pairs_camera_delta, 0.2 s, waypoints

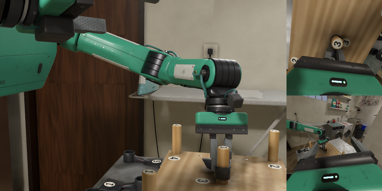R -30 -110 452, 79 -2 62, 61 -16 -78, 110. L 174 159 777, -2 100 -8, -100 -1 8, 16. Camera 341, 0 -99 -16

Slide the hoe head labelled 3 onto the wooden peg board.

R: position x=+0 y=+0 z=+0 rotation rx=-0.1 ry=+0.0 rz=+0.0 | L: position x=+0 y=+10 z=+2 grip=-16
